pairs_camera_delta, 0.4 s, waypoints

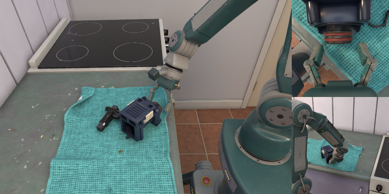R 39 24 695, -35 89 28, -76 -45 48, 56. Camera 507, -3 -76 -65

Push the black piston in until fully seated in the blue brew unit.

position x=+5 y=-5 z=+4 rotation rx=-1.7 ry=+0.7 rz=-0.8
